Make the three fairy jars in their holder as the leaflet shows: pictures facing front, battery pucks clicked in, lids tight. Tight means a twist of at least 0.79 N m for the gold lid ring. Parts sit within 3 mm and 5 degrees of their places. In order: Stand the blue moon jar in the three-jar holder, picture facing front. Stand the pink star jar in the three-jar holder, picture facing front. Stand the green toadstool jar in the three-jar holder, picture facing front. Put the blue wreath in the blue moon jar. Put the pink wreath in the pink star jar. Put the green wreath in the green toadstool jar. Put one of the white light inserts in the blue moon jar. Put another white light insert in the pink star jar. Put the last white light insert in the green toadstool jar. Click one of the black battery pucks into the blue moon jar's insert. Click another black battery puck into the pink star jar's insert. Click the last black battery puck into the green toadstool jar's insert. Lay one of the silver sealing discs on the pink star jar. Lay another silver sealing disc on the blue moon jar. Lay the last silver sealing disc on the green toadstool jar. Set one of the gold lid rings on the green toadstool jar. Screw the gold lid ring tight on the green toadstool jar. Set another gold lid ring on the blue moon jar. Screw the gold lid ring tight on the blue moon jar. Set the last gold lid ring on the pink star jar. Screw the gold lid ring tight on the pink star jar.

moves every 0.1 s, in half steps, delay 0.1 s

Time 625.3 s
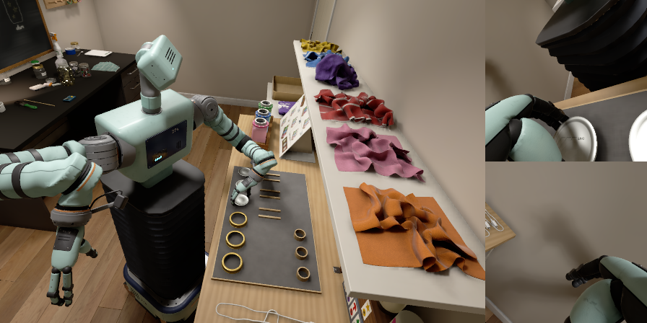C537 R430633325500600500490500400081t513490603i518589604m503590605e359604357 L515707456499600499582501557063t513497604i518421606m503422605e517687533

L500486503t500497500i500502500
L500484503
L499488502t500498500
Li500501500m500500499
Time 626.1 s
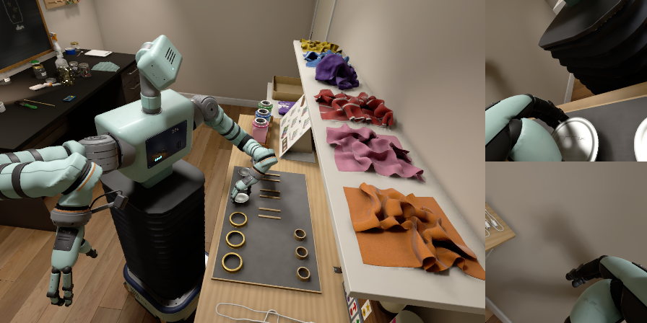C537 R430633325500600500490500400081t513490603i518589604m503590605e359604357 L515704456499600499582501557062t513497604i518421605m503422605e519685533

L508468519500486500500
L521460547502476501500
L533460577503470502500e489466578
L541460596503466502500e476460591
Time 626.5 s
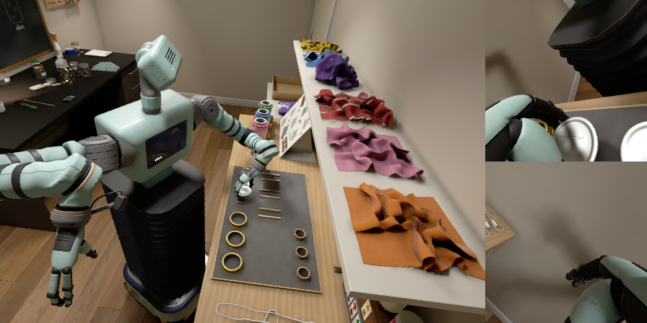C537 R430633325500600500490500400081t513490603i518589604m503590605e359604357 L519697464498600500573501568062t513497604i518421605m503422606e520681540

L543462603506464502500e468454595
L541462606506464502500e458450592
L538462609505464504500e446452587
L533462610505460504500e435458579
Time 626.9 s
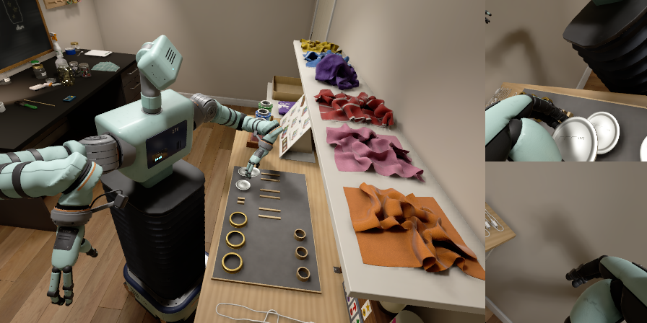C537 R430633325500600500490500400081t513490603i518589604m503590605e359604357 L528689487496600502552500585062t513497604i518421605m503422606e512671560

L529462612504456501500e430462569
L525462614504452501500e423466562
L522462614505450504500e425470550
L518462613503448505500e424474542
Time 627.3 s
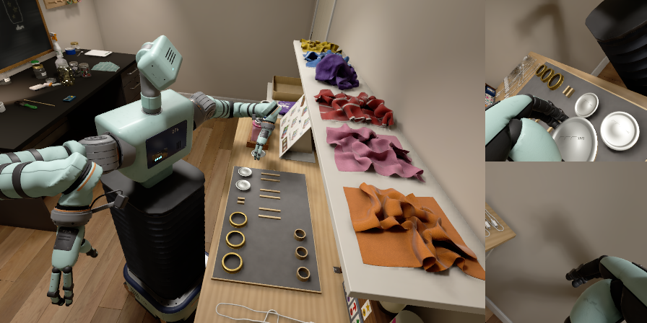C537 R430633325500600500490500400081t513490603i518589604m503590605e359604357 L534681511493600502520499598062t513497604i518421605m503423606e496663576

L512464611502446504500e427478531
L510466607503446502500e429482525
L508470606502446504500
L505474606502446504500
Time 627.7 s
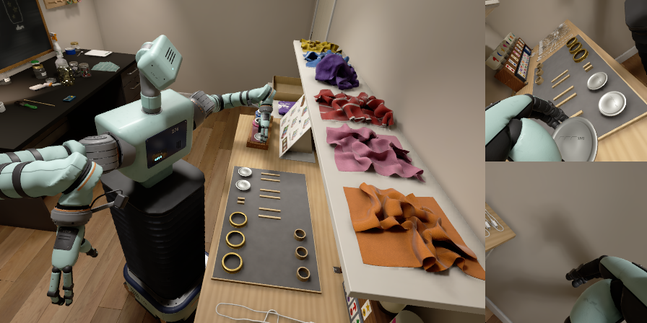C537 R430633325500600500490500400081t513490603i518589604m503590605e360604357 L537673535490600499480499598062t513497604i518421605m503423606e480659583

L505478606500446503500
L507484605499446502500e451498504
L505492603499446502500e457506499
L503502599496448502500e462510496
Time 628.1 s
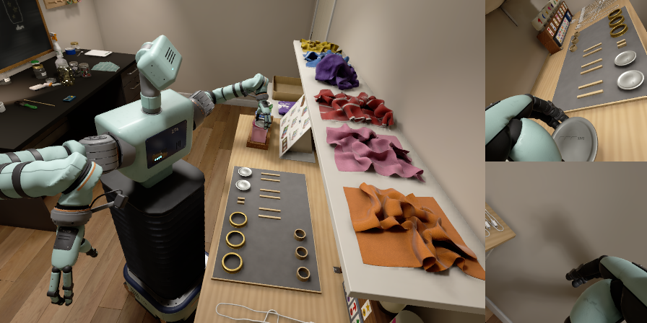C537 R430633325500600500490500400081t513490603i518589604m503590605e360604357 L539669557490599494443499582062t513497604i518421605m503423606e468656586

L502510594497452500500e469514494
L500514571498464499500
L500512546498476499500
L500506523
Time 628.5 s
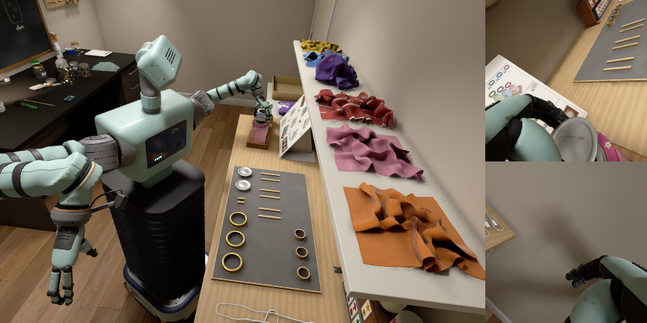C537 R430633325500600500490500400081t513490603i518589604m503590605e360604357 L539671575493599488420501560062t513497604i518421605m503423606e462658585

hold
hold
L500498500
hold
L498502499503500500500
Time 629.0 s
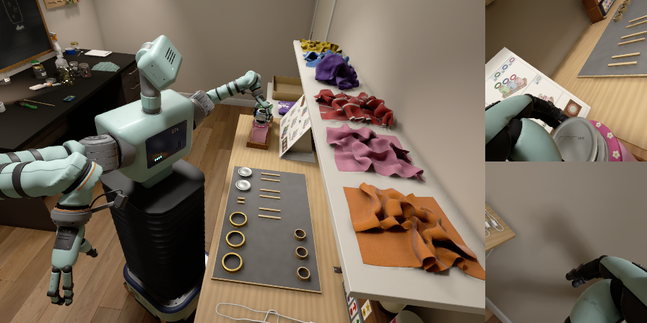C537 R430633325500600500490500400081t513490603i518589604m503590605e360604357 L539672576493599488419501558062t513497604i518421605m503423606e461659584

L498506499504500498500
L498508499
L498510499
L498510499
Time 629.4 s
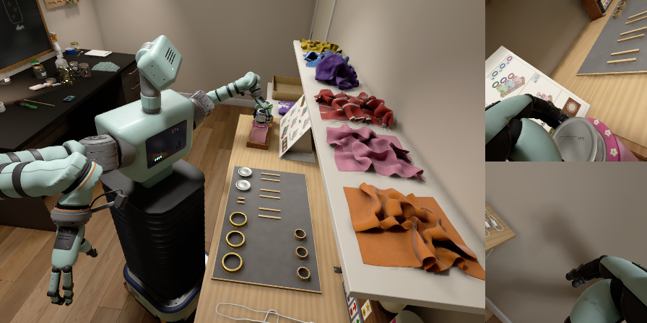C537 R430633325500600500490500400081t513490603i518589604m503590605e360604357 L539674576494599490419501558062t513497604i518421605m503423606e461661584

L498508499
L500504500
hold
hold
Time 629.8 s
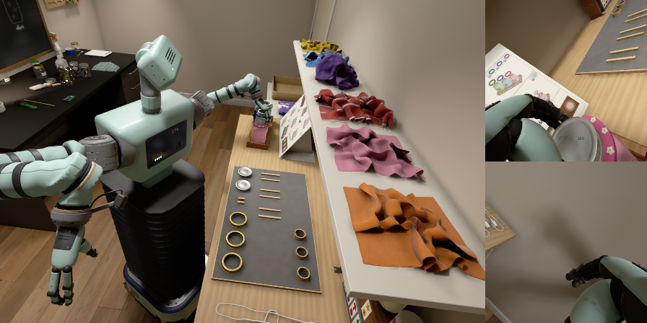C537 R430633325500600500490500400081t513490603i518589604m503590605e360604357 L539676576494599490419501558063t513497604i518421605m503422606e460662583

hold
hold
Lt500499500i500501500
Li500501500m500501500
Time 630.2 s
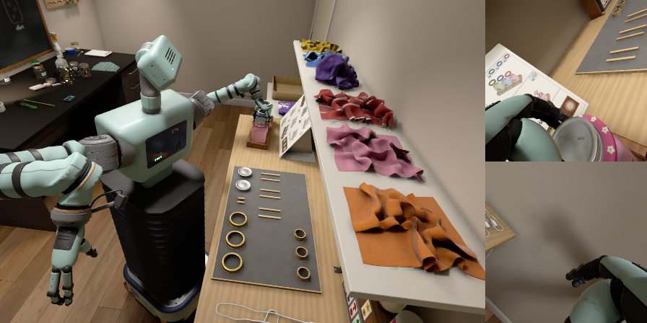C537 R430633325500600500490500400081t513490603i518589604m503590605e360604357 L539676576494599490419501558063t513497604i518421605m503422606e460662583

Lt500501500i500499500m500499500
Lt500502500i500498500m500498500
Lt500503500i500497500m500497500
Lt500503500i500497500m500497500
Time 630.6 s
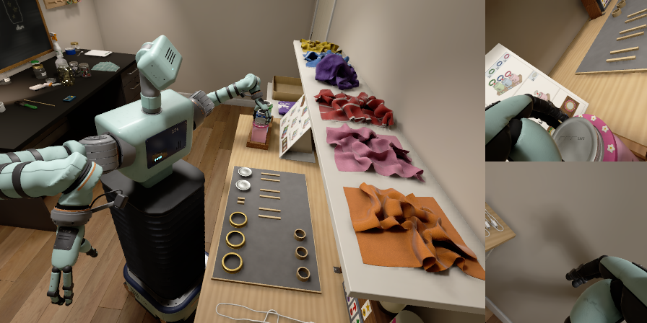C537 R430633325500600500490500400081t513490603i518589604m503590605e360604357 L539676576494599490419501558065t513498604i518420605m503420606e460662583

Lt500508500i500495500m500494500
Lt500506500i500497500m500496500
Li500499500m500499499
Li500501500
L498494499501500498500m500501500
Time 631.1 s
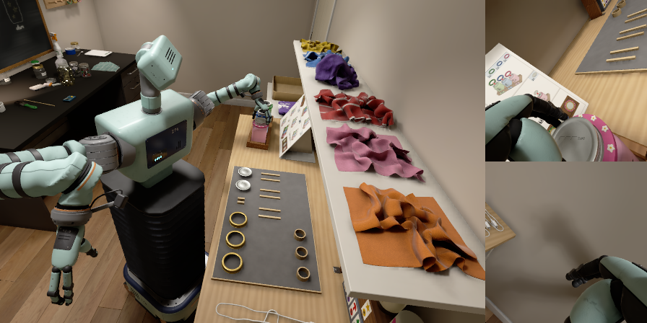C537 R430633325500600500490500400081t513490603i518589604m503590605e360604357 L539676576494599490419501558077t513505604i518415605m503415606e460662583

L500482500511500493500
L500470497519504489500
L498466483515524494500e511482509
L497468465508542499500e523474513
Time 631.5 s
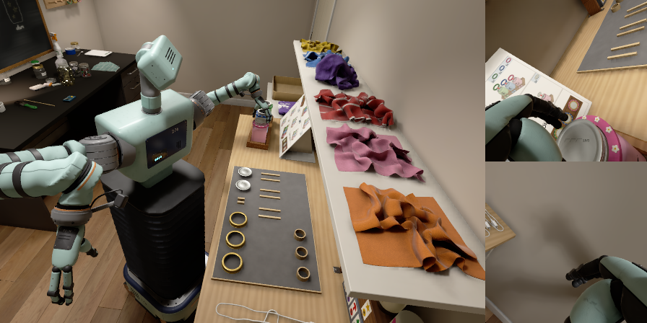C537 R430633325500600500490500400081t513490603i518589604m503590605e360604357 L540673576498600497419500559077t513505604i518416605m503416605e460661583

L496480441504550501500e524476511
L492492420503554502500e525484507
L490504406502554501500e530498501
L489516397499554502500e535506497
